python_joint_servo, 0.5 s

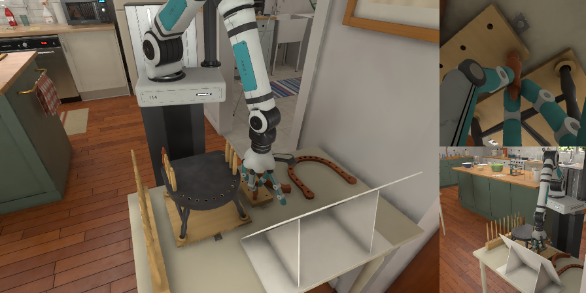R joints -36 41 115 0 24 113, 435 276 93, 0 0 -100, 22 -97 0, 9, tips 0 -12 145, 105 -34 136, 8 11 146, -8 10 146, -105 -34 136. Torso joints 711. Base. Camera 996 66 662, -81 12 -58, 15 99 0
arm.servo_j([-0.634, 0.721, 1.999, -0.002, 0.418, 1.980])
arm.gripper.move(0.009)
arm.move_thumb(0.000, -0.012, 0.145)
arm.move_index(0.105, -0.034, 0.136)
arm.move_middle(0.008, 0.011, 0.146)
arm.move_ring(-0.008, 0.010, 0.146)
arm.move_little(-0.105, -0.034, 0.136)
torso.move(0.711)
base.move(0.000, 0.000, 0.000)

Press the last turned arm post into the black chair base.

arm.servo_j([-0.638, 0.535, 2.062, -0.001, 0.540, 1.984])
arm.gripper.move(0.008)
arm.move_thumb(0.000, 0.013, 0.127)
arm.move_index(0.095, -0.030, 0.143)
arm.move_middle(-0.006, -0.009, 0.129)
arm.move_ring(0.008, -0.009, 0.129)
arm.move_little(-0.092, -0.030, 0.144)
